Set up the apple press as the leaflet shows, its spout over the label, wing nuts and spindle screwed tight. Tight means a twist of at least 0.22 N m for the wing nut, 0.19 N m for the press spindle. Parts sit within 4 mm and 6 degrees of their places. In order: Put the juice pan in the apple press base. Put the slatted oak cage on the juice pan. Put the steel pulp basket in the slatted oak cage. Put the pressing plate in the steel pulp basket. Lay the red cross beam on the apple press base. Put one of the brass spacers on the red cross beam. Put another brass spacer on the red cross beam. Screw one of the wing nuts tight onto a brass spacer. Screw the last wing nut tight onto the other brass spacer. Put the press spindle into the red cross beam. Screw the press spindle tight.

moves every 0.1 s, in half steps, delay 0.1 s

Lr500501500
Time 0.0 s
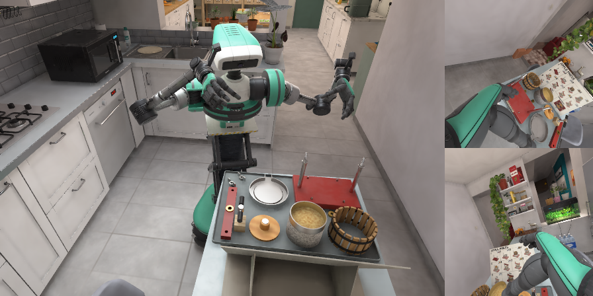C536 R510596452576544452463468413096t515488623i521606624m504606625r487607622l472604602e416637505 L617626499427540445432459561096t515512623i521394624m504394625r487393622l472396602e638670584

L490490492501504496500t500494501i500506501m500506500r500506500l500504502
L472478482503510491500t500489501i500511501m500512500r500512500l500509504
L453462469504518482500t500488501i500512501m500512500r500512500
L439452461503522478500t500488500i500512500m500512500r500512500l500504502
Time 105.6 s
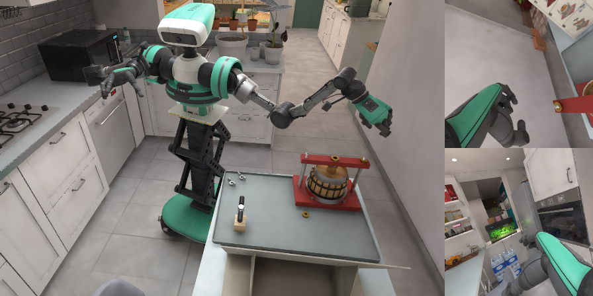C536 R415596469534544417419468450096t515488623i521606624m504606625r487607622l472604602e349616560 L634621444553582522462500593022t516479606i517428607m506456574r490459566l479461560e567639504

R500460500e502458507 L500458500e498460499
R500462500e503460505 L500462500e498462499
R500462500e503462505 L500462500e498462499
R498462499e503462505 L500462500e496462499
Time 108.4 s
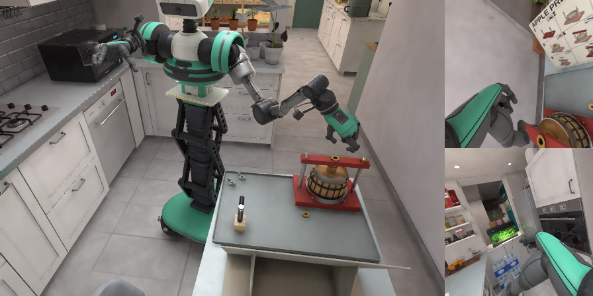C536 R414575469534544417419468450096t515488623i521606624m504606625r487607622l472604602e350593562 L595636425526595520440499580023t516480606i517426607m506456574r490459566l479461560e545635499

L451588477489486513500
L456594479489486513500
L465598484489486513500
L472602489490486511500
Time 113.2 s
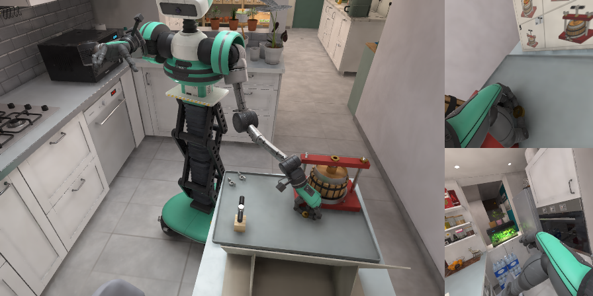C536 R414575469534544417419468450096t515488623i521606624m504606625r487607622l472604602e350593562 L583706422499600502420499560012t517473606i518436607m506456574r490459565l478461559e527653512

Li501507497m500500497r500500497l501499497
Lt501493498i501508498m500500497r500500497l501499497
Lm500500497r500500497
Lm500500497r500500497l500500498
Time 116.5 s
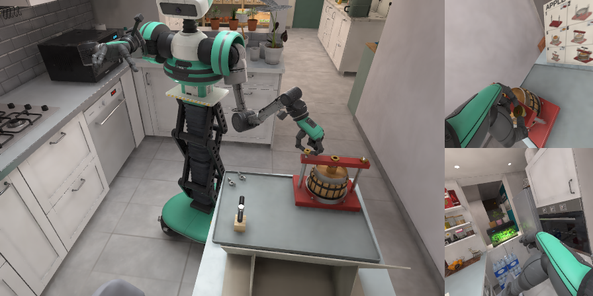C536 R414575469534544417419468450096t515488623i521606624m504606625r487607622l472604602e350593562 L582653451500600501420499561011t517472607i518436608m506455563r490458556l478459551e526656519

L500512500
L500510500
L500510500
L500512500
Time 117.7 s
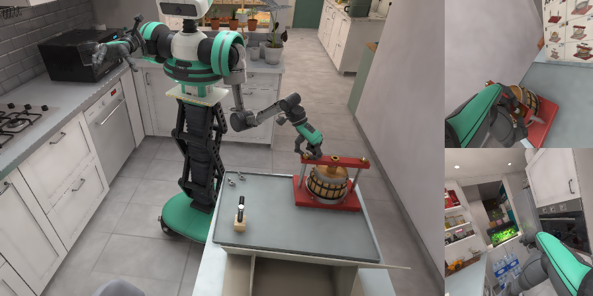C536 R414575469534544417419468450096t515488623i521606624m504606625r487607622l472604602e350593562 L582658451500600501420499560011t517471607i518436608m506455563r490458556l478459551e525658522

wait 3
Lt501497498i500505498
L500502500t500499500i500501500
Lt500501500i500499500
L500500500t499502500i500498500
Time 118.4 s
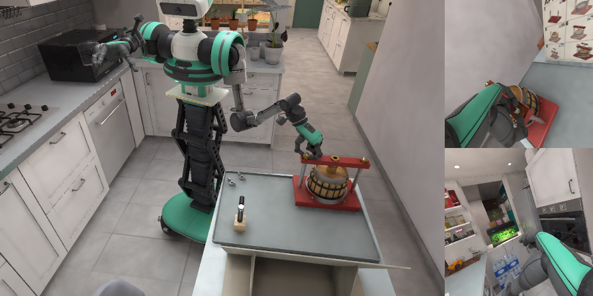C536 R414575469534544417419468450096t515488623i521606624m504606625r487607622l472604602e350593562 L582658451500600501420499561011t517471607i518435608m506455563r490458556l478459551e524658522

L500498500t500503500i500498500
L502494501t500503500i500498500
L502482501t499506501i499494500m500501504r500501502l500501502
L500468500t500504500m500501506r500502506l501502505
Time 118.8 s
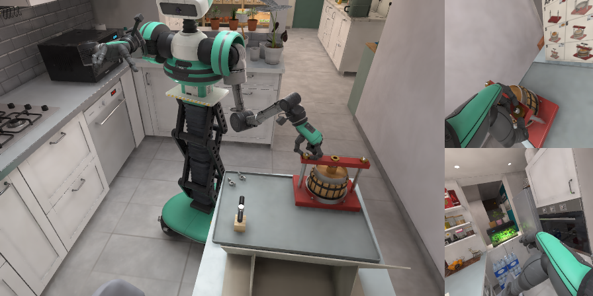C536 R414575469534544417419468450096t515488623i521606624m504606625r487607622l472604602e350593562 L582657451500600501420499561016t517475607i518432608m506455563r490458556l478459551e525657521

L500460500m500500506l500501504
L500462500m500500506
L500476500m500500505r500500502l500500502
Lr500500502
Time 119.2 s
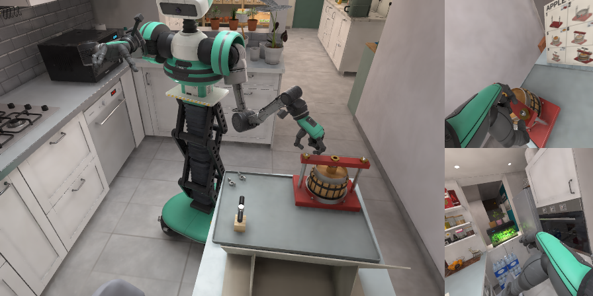C536 R414575469534544417419468450096t515488623i521606624m504606625r487607622l472604602e350593562 L582649451500600501420500560022t517478607i517428608m506456571r490460562l478460556e527655517

Lm500500502r500500502
Lr500500502l501500502
Lr500500502
Lr500500502
Lt500500501i499499502
Lt500505508i498493510
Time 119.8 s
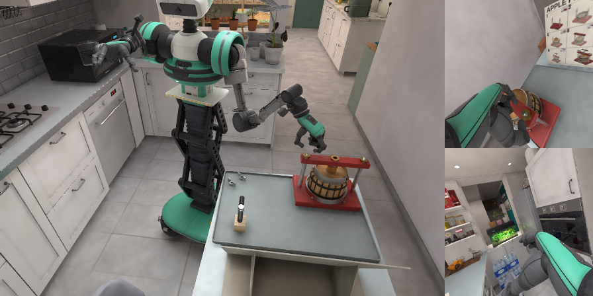C536 R414575469534544417419468450096t515488623i521606624m504606625r487607622l472604602e350593562 L582649451500600501420499561022t517479607i517427608m506456574r490460566l479460559e527655517

Lt501516516i498480516
Lt501527515i499474513l500500501
Lt498527507i500481505
Lt499516501i501490500l500501501
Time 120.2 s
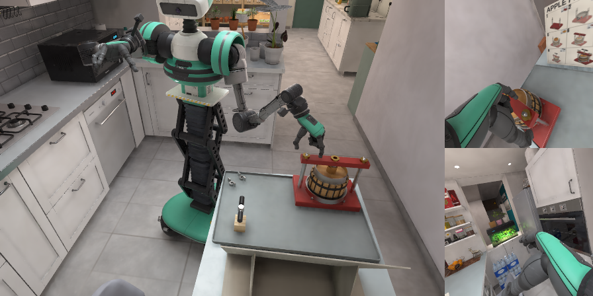C536 R414575469534544417419468450096t515488623i521606624m504606625r487607622l472604602e350593562 L582649451500600501420499561063t517505624i515399625m506456574r490460566l479460559e527655517

Lt498507499i501495499
hold
hold
L500498500e486500491
Le456494473
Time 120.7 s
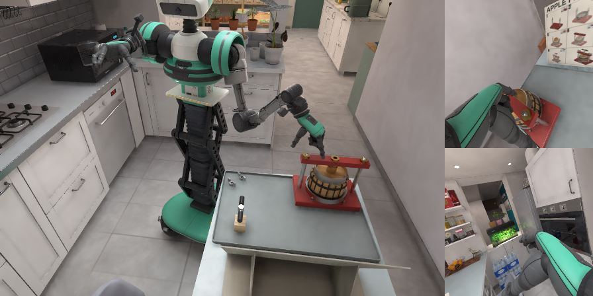C536 R414575469534544417419468450096t515488623i521606624m504606625r487607622l472604602e350593562 L582649451500600501420499561072t515512623i516395624m506456574r490460566l478461560e526655516

L500496500e436488457
L502496501e429482453
Le430476451
L502498501499498497500e432470452
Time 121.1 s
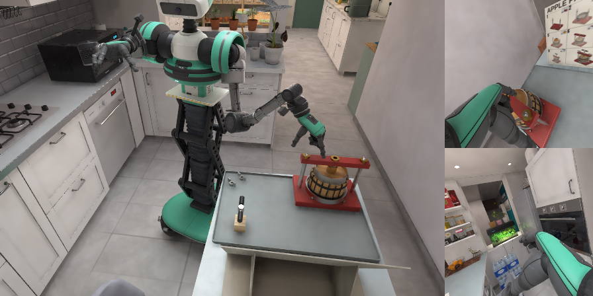C536 R414575469534544417419468450096t515488623i521606624m504606625r487607622l472604602e350593562 L582649451499600501421499561072t515512623i516394624m506456574r490460566l478461560e513651507

L502498501e433464454
L502498501e438456454
L502496501e448454459
Le470472477
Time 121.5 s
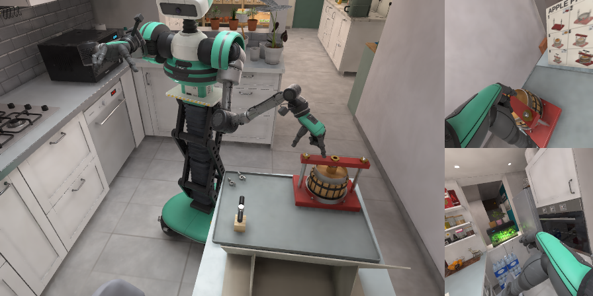C536 R414575469534544417419468450096t515488623i521606624m504606625r487607622l472604602e350593562 L582649451500600500421500561072t515512623i516394624m506456574r490460566l478461560e500643497

hold
hold
hold
hold
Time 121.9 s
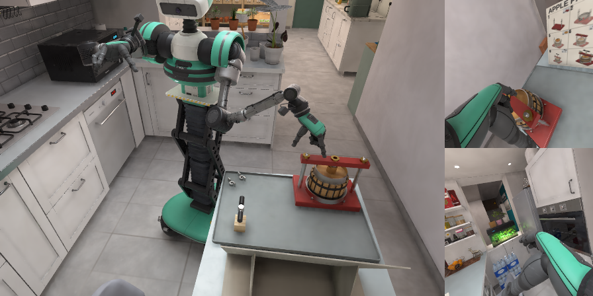C536 R414575469534544417419468450096t515488623i521606624m504606625r487607622l472604602e350593562 L582649451500600501421500561072t515512623i516394624m506456574r490460566l478461560e498642496

hold
L500500500
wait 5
L491476503t500490502i500510502
L476456509t500484502i500516502
